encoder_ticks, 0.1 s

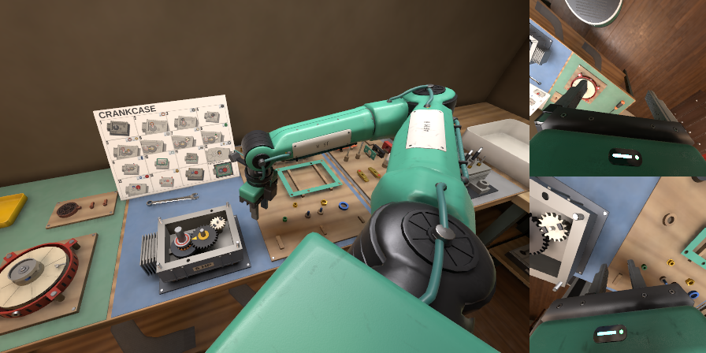R joints 95 81 -108 132 -98 80 43, 396 -370 82, 0 0 -100, 14 -99 0, 37. L joints 152 55 -124 108 126 -99 46, 464 315 429, 0 0 -100, 0 100 0, 110. Torso joints 629. Base. Head -49 42. Camera 109 -63 596, 49 -55 -68, -75 -66 0
3126,2969,823,3548,930,2956,2542,37,3772,2669,639,3278,3486,923,2571,110,629,0,0,2048,1494,2530

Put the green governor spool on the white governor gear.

3091,3056,807,3552,889,2925,2462,37,3771,2669,639,3278,3486,923,2571,110,629,0,0,2048,1496,2530
